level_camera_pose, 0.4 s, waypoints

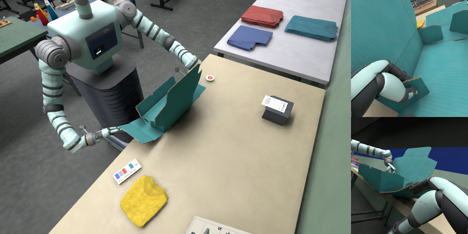R -331 766 509, 55 65 52, 78 -62 -5, 81, tips 13 -11 103, 18 87 105, 3 90 105. L 11 751 705, -33 94 -5, -10 2 100, 0, tips 12 -34 103, 18 -43 105, 3 -44 103. Base. Camera 1579, -3 79 61, 100 4 0
R417692377555565552578438495081t500500500i500500500m500500500 L503688426467594495490502600000t500500500i500500500m500500500 B500500500

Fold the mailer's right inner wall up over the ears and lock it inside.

R429675387549576543586450491081i500505498m501501501 L503691426465593497491500600000t505472485i497521488m500506497
